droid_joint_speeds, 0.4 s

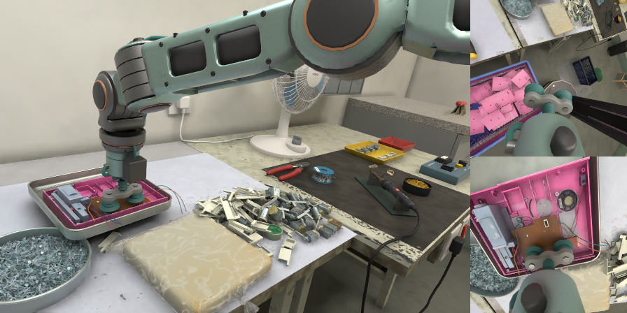R joints 86 26 9 24 17 -60 -2, 666 -548 46, 1 -4 -100, -64 -77 2, 40. L joints 128 8 38 90 -1 -45 121, 544 -23 288, -17 -54 -83, -96 -10 26, 40. Torso joints 667. Camera 479 -59 338, 1 -94 -34, -99 -6 13

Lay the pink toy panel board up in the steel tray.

[1.02, 0.26, 0.01, 1.54, 0.27, 1.08, -0.12, 0.00, 0.00, 0.00, 0.00, -0.01, 0.00, 0.00, 0.00, 0.00, 0.000]
